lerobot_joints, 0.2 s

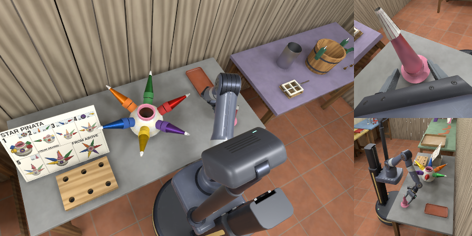R joints 26 57 88 -53 63 143, 363 -326 64, -48 -56 -67, -76 65 -1, 76. Torso joints 491. Base. Camera -103 433 1275, 41 -32 -86, -45 -89 12
{"j1.pos": 26.0, "j2.pos": 57.3, "j3.pos": 88.2, "j4.pos": -53.3, "j5.pos": 63.3, "j6.pos": 142.7, "grip.pos": 69, "t1.pos": 490.7, "forward.pos": 0.0, "left.pos": 0.0, "turn_left.pos": 0.0}

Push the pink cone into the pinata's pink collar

{"j1.pos": 27.9, "j2.pos": 59.0, "j3.pos": 88.4, "j4.pos": -55.5, "j5.pos": 61.2, "j6.pos": 143.8, "grip.pos": 69, "t1.pos": 490.7, "forward.pos": 0.1, "left.pos": 0.1, "turn_left.pos": 0.0}
